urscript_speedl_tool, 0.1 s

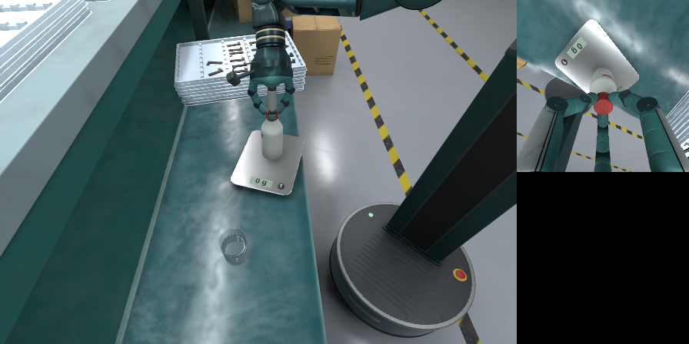R 15 415 529, 0 100 0, -1 0 100, 22, tips 0 -17 151, 16 9 151, -19 11 152. Camera 584, -3 77 63, 100 4 0

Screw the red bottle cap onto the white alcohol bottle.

speedl(in_tool([-0.001, 0.001, 0.026, 0.00, 0.00, 0.00]), a=5)
rq_move(242)
set_thumb([0.000, 0.000, 0.000])
set_index([0.000, 0.000, 0.000])
set_middle([0.000, 0.000, 0.000])
